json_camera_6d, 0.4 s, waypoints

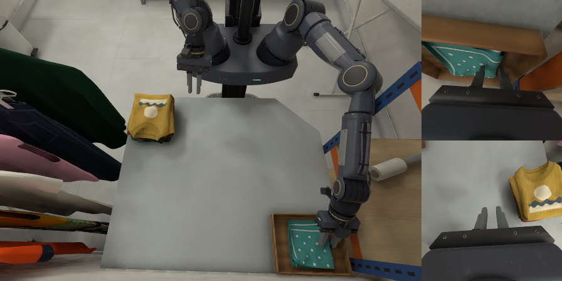R -60 -184 785, -5 82 58, -99 -13 9, 20. L 382 334 706, -5 89 46, 100 4 2, 30. Base. Camera 817, -2 -42 -91
{"right": {"position": [-0.060, -0.184, 0.785], "rotation": [-0.149, 0.563, -0.813, -0.988, -0.126, 0.094], "gripper": 0.020}, "left": {"position": [0.382, 0.334, 0.706], "rotation": [0.002, -0.461, 0.888, 0.999, 0.041, 0.019], "gripper": 0.030}, "base": [0.000, 0.000, 0.000]}

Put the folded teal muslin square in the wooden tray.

{"right": {"position": [-0.060, -0.184, 0.785], "rotation": [-0.148, 0.563, -0.813, -0.988, -0.126, 0.093], "gripper": 0.020}, "left": {"position": [0.383, 0.326, 0.690], "rotation": [0.002, -0.458, 0.889, 0.999, 0.040, 0.019], "gripper": 0.030}, "base": [0.000, 0.000, 0.000]}
